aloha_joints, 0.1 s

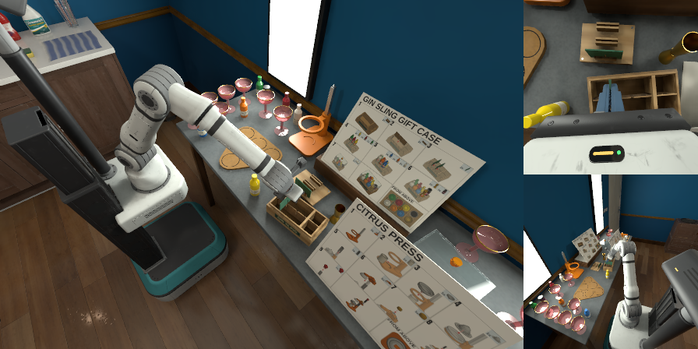R joints 63 31 96 35 49 -91, 414 -484 107, 45 6 -89, 11 -99 -1, 2. Torso joints 400. Base. Camera 9 -796 857, 40 47 -79, 77 -64 0
[1.099, 0.537, 1.669, 0.603, 0.858, -1.590, 0.02, 0.400, 0.000, 0.000, 0.000]

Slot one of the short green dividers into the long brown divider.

[1.088, 0.538, 1.668, 0.562, 0.846, -1.556, 0.00, 0.400, 0.000, 0.000, 0.001]
